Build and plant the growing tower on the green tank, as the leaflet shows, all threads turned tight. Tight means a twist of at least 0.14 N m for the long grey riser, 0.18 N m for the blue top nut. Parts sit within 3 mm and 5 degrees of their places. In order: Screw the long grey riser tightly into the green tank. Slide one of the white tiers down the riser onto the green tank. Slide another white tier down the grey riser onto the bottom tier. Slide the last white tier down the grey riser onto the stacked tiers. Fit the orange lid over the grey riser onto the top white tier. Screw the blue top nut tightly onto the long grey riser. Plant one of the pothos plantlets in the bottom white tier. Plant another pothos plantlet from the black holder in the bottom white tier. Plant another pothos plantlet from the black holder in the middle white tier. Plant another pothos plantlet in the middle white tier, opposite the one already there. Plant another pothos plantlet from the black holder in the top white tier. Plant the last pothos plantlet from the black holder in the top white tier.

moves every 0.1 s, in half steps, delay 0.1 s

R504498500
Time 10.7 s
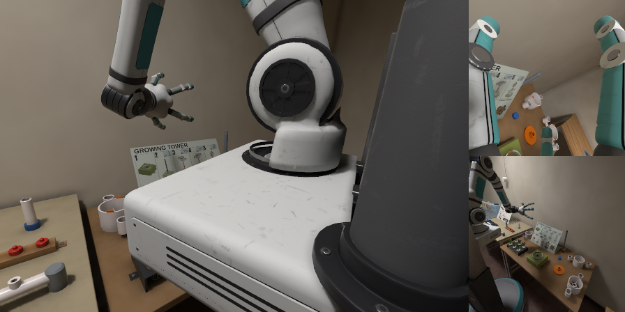C518 R446514435512507599599499488158t500410647i585472647m553573647r447573647l415472647e485423349

B499496500
B497486500
B494473500
B491461500
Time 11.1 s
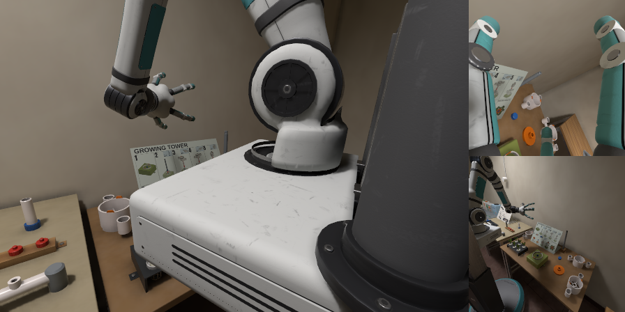C518 R447514436512507599599499488158t500410647i585472647m553573647r447573647l415472647e487423350

B489453500
B488448500
B488446500
B488448500
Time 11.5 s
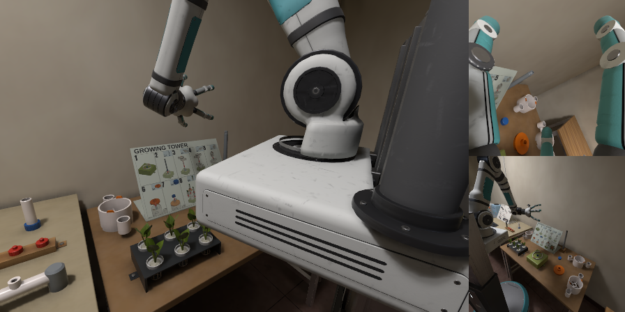C518 R464514454512507599599499488158t500410647i585472647m553573647r447573647l415472647e501422365

B490455499
B492464499
B495476500
B497489500
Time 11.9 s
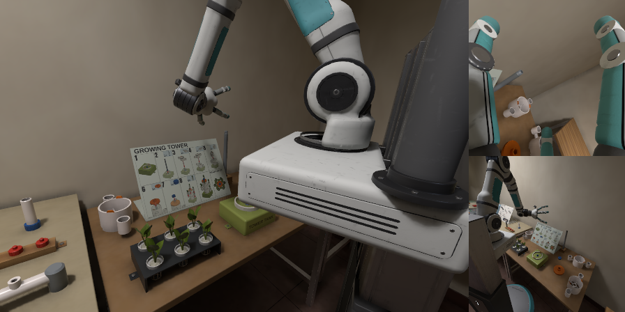C518 R476514467512507599599499488158t500410647i585472647m553573647r447573647l415472647e515423380

hold
hold
hold
hold
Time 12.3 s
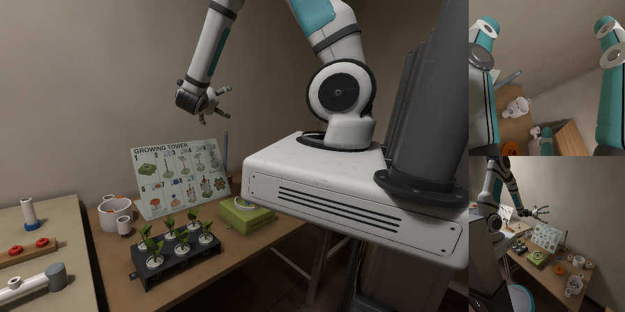C518 R477514468512507599599499488158t500410647i585472647m553573647r447573647l415472647e517423382

hold
R508504517499508506500t500503500i497501500m498498500r502498500l503501500
R511510533497520514500t500506500i494502500m496495500r504495500l506502500
R512514554492542533500t500509500i492503500m495493500r505493500l508503500
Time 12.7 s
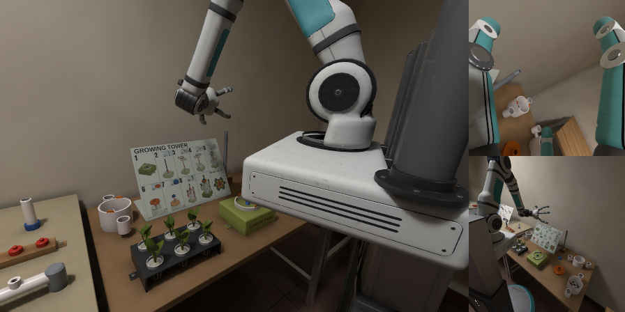C518 R478514469514507599599501486158t500411647i585472647m552572647r448572647l415472647e516423383

R515516566488560553500t500510500i491503500m494492500r506492500l509503500
R516516576487570567500t500509500i490503500m494492500r506492500l510503500
R518516580486574573500t500507500i490503500m494491500r506491500l510503500
R519516584488574575500t500505500i490503500m494491500r506491500l510503500
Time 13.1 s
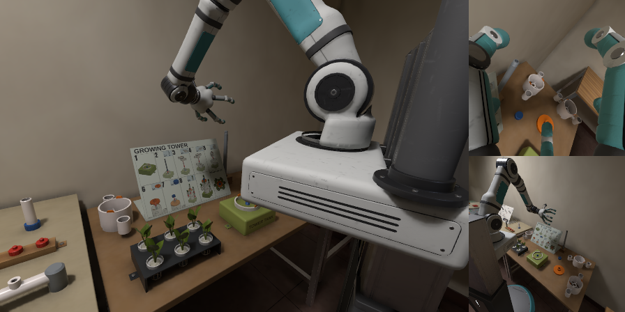C518 R482519485550530581573535442136t500424647i572477647m544561647r456561647l428477647e511429391

R521518591490572577500t500505500i490503500m494491500r506491500l510503500
R520522593492572578500t500506500i490503500m494491500r506491500l510503500
R520528593492574576500t500507500i490504500m494491500r507491500l510504500
R521538589490574573500t500508500i489504500m493491500r507491500l511504500
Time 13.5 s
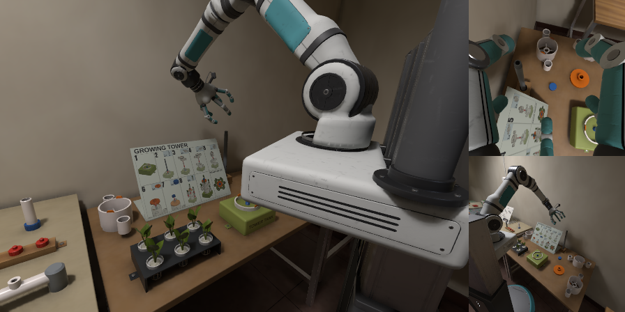C518 R486524501559563550514553416117t500430647i562480647m538552647r462552647l438480647e512436406

R521544583488574573500t500509500i489504500m493491500r507491500l511504500
R522544573486574575500t500509500i489503500m493491500r507491500l511503500
R523542565484570573500t500509500i489503500m493491500r507491500l511503500
R522540557485560563500t500508500i489503500m493490500r507490500l511503500
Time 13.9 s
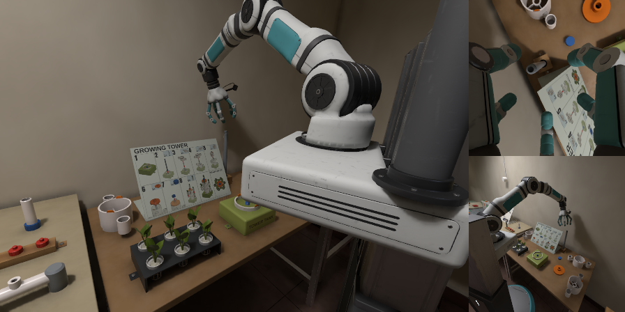C518 R490536520528595511434527430089t500442647i548485647m529540647r471540647l452485647e518449424

R519538548489546549500t500509500i489504500m493490500r507490500l511504500
R511532527495526528500t500510500i488504500m493490500r507490500l512504500
R503524508499508510500t500511500i488504500m493490500r507490500l512504500
R498512498t500511499i494502499m496495499r504495499l506502499
